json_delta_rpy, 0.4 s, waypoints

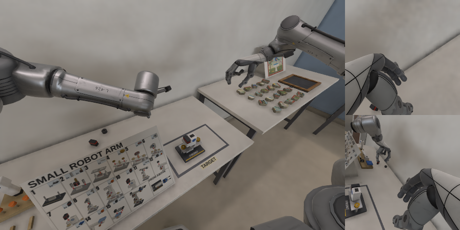R 622 -432 351, -9 26 -96, 50 85 18, 38, tips 14 23 134, 25 78 135, 7 77 136, -11 43 72. L 639 14 231, 2 1 -100, -93 -37 -2, 49, tips 13 -18 134, 26 -83 136, 7 -83 136, -11 -43 71. Base. Camera 139 -20 632, 74 -15 -66, -20 -98 0

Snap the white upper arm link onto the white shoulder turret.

{"right": {"position": {"x": -0.1, "y": -0.2, "z": 0.1}, "grip": 0.36, "thumb": {"thumb_x": 0.0, "thumb_y": -0.2, "thumb_z": 0.0}, "middle": {"middle_x": 0.0, "middle_y": 0.8, "middle_z": 0.0}, "ring": {"ring_x": 0.0, "ring_y": 0.0, "ring_z": -0.8}}, "left": {"position": {"x": 3.6, "y": 105.2, "z": 14.9}, "rotation": {"roll": -0.1, "pitch": 0.1, "yaw": 1.5}, "thumb": {"thumb_x": 0.2, "thumb_y": -0.1, "thumb_z": 0.0}, "index": {"index_x": 0.0, "index_y": -0.1, "index_z": 0.0}, "middle": {"middle_x": 0.0, "middle_y": -0.1, "middle_z": 0.0}, "ring": {"ring_x": 0.0, "ring_y": 0.0, "ring_z": 0.1}}, "base": {"forward": 0.0, "left": 0.2, "turn_left": 0.0}}
